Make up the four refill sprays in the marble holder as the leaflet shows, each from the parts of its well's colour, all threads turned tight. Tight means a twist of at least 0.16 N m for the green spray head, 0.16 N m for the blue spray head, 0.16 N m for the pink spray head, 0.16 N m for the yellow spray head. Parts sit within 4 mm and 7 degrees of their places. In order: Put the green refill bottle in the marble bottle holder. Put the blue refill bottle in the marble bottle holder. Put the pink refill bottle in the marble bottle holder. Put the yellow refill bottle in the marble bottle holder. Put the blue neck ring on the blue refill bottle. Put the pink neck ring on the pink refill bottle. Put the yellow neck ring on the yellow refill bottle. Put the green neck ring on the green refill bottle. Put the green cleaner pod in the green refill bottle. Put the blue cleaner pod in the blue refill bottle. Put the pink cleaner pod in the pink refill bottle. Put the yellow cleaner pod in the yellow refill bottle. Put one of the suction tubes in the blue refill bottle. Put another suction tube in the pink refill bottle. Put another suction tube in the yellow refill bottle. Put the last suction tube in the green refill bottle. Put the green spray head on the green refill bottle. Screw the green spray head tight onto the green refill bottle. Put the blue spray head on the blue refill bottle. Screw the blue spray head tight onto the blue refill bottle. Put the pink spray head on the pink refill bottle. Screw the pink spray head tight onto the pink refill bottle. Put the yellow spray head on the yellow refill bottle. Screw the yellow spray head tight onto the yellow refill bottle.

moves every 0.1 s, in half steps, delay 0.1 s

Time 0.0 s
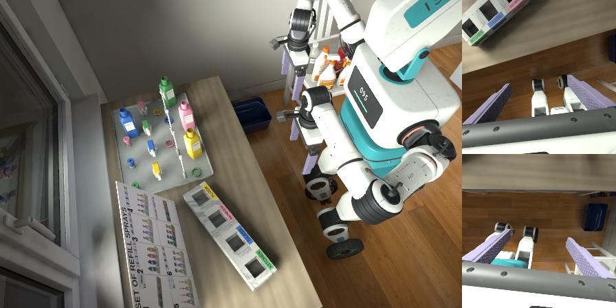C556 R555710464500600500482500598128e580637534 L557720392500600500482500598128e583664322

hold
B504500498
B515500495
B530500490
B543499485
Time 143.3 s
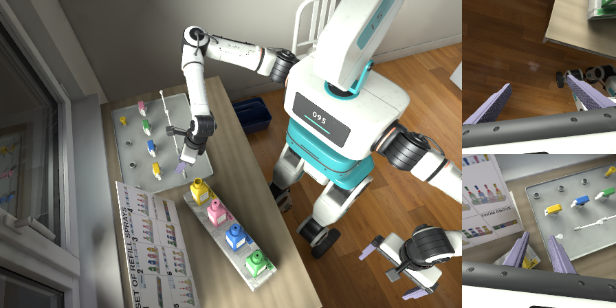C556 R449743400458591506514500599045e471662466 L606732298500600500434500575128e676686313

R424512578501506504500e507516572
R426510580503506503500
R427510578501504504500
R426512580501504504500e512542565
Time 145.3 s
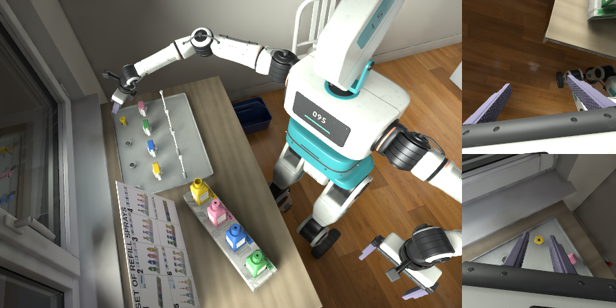C556 R371761486451585517532500595045e475683495 L606732298500600500434500575128e676686313

R491558505
R499538498
R500516497
hold
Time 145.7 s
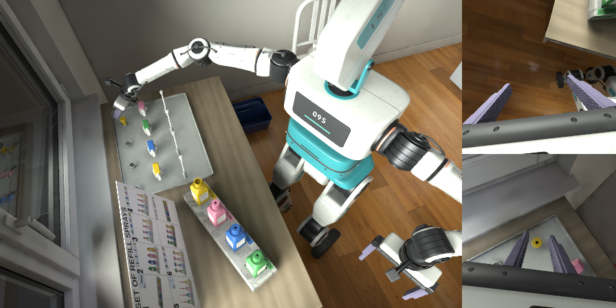C556 R369772488450585517532500595045e472689489 L606732298500600500434500575128e676686313

hold
hold
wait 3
R502500499
hold
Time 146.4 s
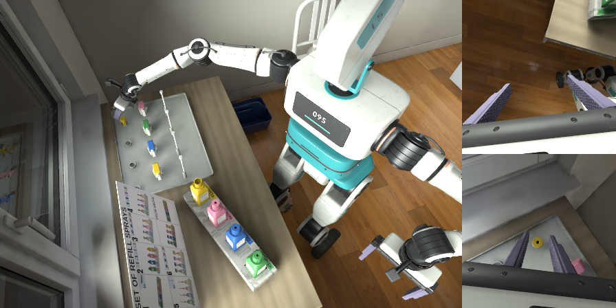C556 R369772488450585517532500595045e472689489 L606732298500600500434500575128e676686313

hold
hold
R498516501
R498530501
R499534498
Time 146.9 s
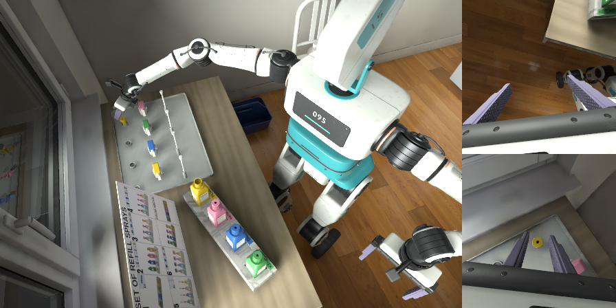C556 R369773488450585517532500595045e472690488 L606732298500600500434500575128e676686313

R500528500500502503500
R500522500
R500516500500500500500
R500508500
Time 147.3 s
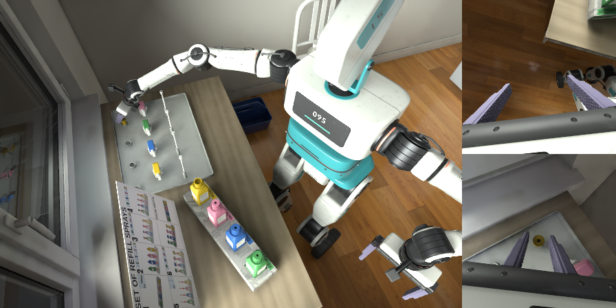C556 R369780488449584518533500594045e472694485 L606732298500600500434500575128e676686313

hold
hold
hold
R500500500500500500460
R500500500500500500460
